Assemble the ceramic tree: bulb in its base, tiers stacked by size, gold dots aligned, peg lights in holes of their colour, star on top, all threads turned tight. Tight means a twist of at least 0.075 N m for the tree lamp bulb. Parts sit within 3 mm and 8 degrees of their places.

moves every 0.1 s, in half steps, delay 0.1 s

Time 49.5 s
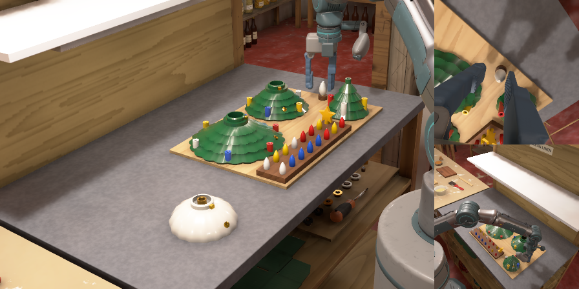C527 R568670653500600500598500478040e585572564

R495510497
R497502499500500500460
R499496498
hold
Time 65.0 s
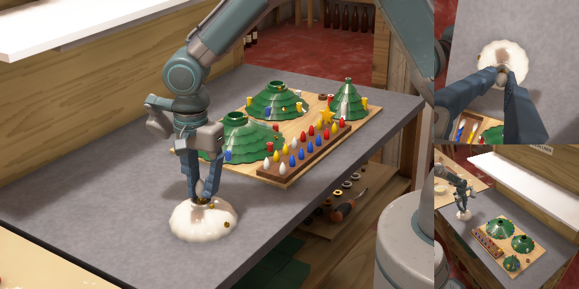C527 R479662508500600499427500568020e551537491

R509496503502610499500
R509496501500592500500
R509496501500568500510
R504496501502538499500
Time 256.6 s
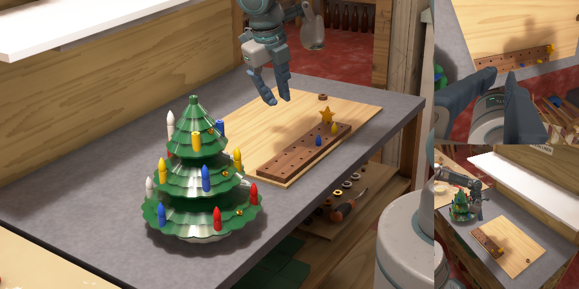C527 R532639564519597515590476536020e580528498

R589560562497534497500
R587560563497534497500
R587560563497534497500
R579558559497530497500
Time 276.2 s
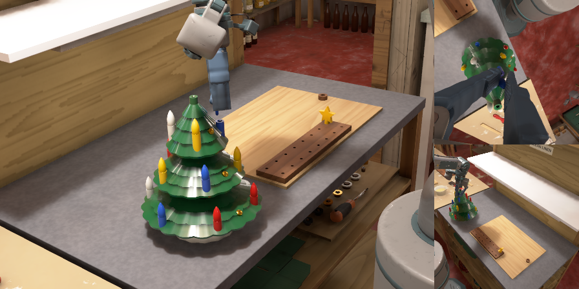C527 R494617505503597474512474404013e577527488

R504522499
R504516499
R504506499
hold
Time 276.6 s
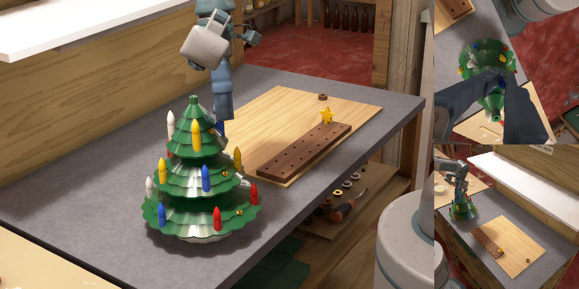C527 R495621505504596474512474404013e576528489

hold
R503498501500500500510
R503498501500500500507
hold
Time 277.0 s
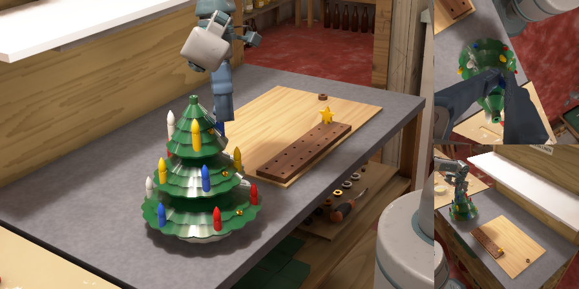C527 R494621505504597474512474404013e576528489

R504498499
R504492499
R503482497
R503466497
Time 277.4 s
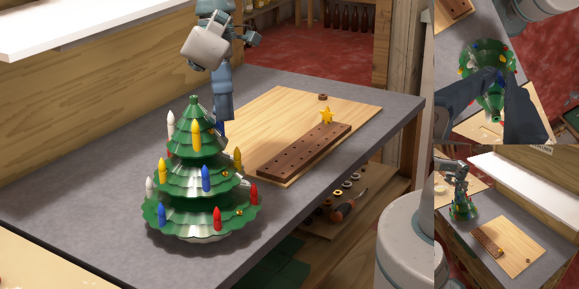C527 R495620505504597474512474404020e576528489

R504450499
R510446512503502501503
R522454531503508501500
R538470555504514499500
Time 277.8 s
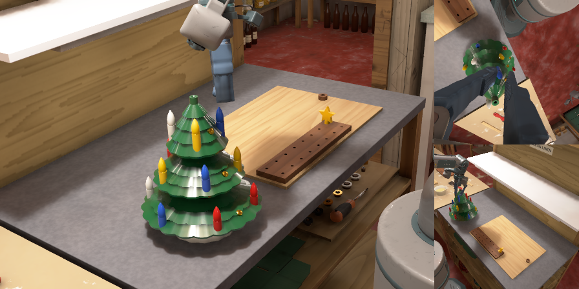C527 R497610507502597475510475404023e581526487

R552488578506518500500
R563506593506522500500
R569516600508524500500
R568526602510526499500
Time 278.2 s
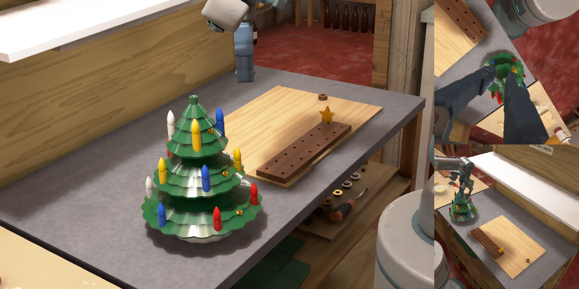C527 R507609524499598478497478402023e586526488

R568534602510526499500
R567542601510524497500
R565548599510522497500
R564552597510522497500
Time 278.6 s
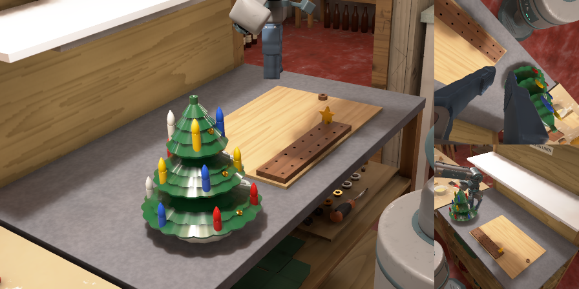C527 R521618546496599484478484404023e588526491

R563554595510522497500
R563554593510522497500
R563556593509522495500
R562556596509522495500
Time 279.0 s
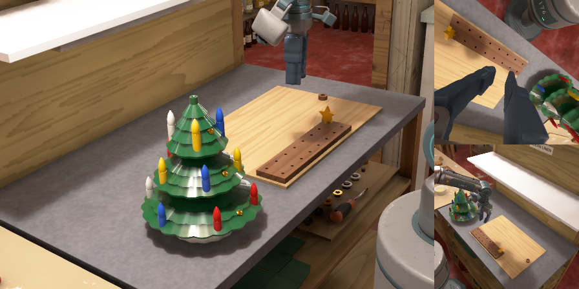C527 R537631570496599491460490409023e586528502

R562556596510522497500
R563558593510522497500
R560558592509520495500
R556560585509518495500
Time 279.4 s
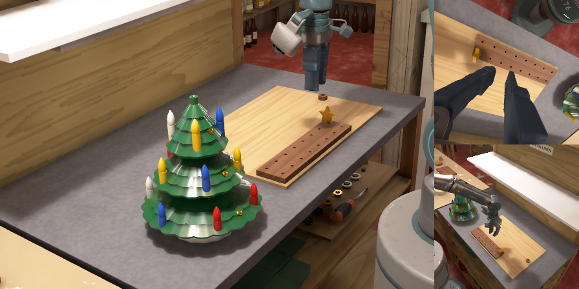C527 R549642588497600495446494416023e585531513

R549560575509516495500
R536556556507514496500
R521546533
R509530514504504499500
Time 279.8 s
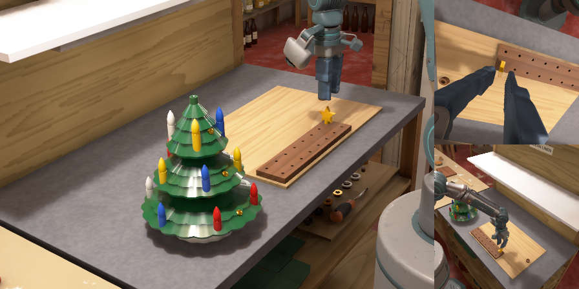C527 R559656604500600499437499422023e584539529

R503514503
hold
hold
hold
hold
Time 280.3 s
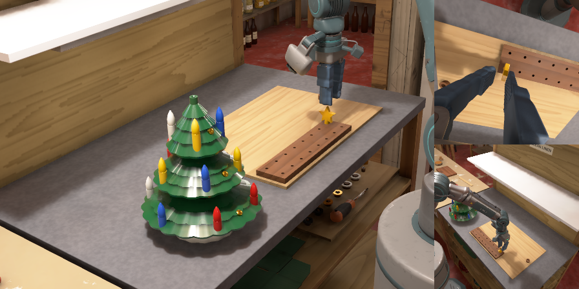C527 R559658605500600500436500423023e584539530

R499498496
R496498495
hold
hold
hold
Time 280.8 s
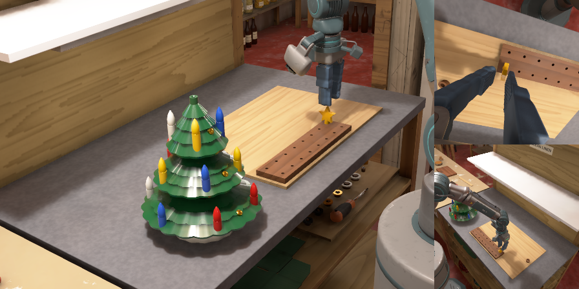C527 R559658604500600500436500423023e584539530

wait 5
R498508494500498500500
R498520492500496500500
R498532494500494500500
R501536496
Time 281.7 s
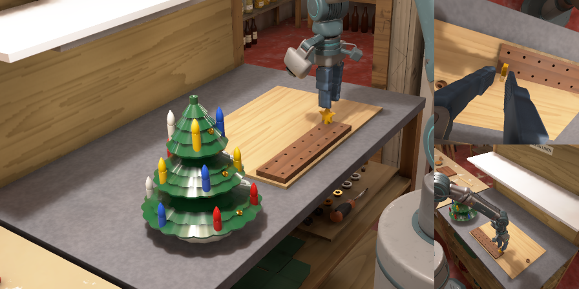C527 R558661604500600500438500422023e583540530

R501534497
R502526499
R503514501
R503502501500500500477
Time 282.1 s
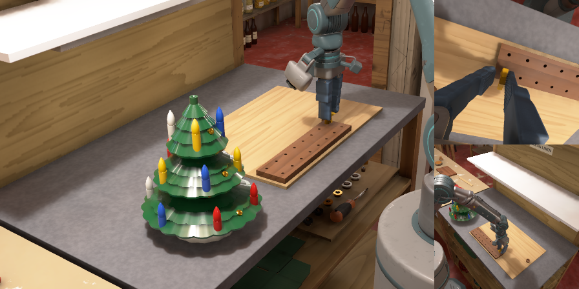C527 R559669604500600500439500421023e582543535

hold
hold
hold
R499496498
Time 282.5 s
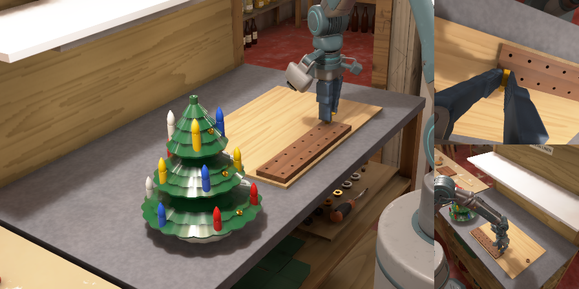C527 R559669604500600500439500421009e582543535

R499488498
R499476496
R497460490500498500500
R490448482500494500500
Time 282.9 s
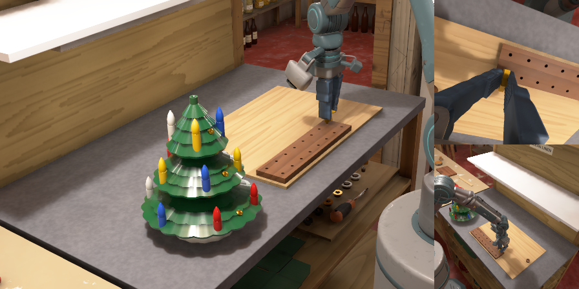C527 R559666604500600500439500421009e583541532

R474438464500486500500
R460430446500478500500
R447426431500470500500
R442426422500466500500
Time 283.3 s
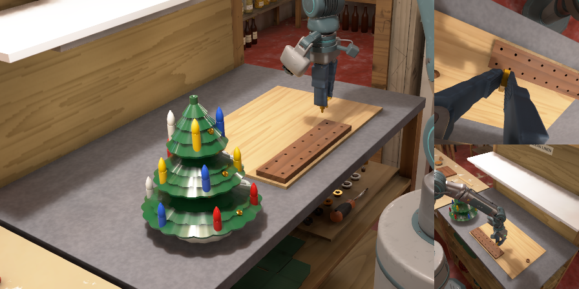C527 R552652595500600501450500414009e583534519

R438430417498466501500
R438432415497464499500
R436432415497464499500
R436432415498464501500
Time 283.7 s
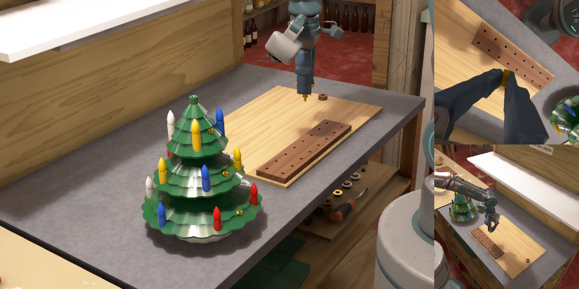C527 R538637578501600501475501403009e584529504

R436432417498464501500
R436432417496464501500
R436430417496464501500
R436430417498466501500
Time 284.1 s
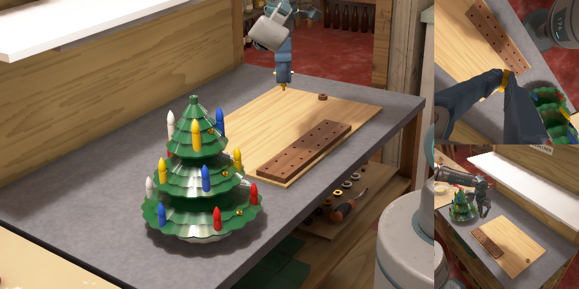C527 R526624562501600501498501400009e586527495

R436432415498466501500
R436434415498464501500
R433438414498464501500
R433442412498464501500
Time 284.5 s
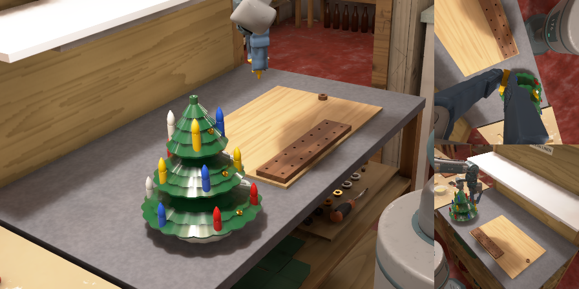C527 R512610544501600501525501403009e587526489

R432448410496462501500
R430452409496462501500
R429460407498462501500
R429470407498462501500
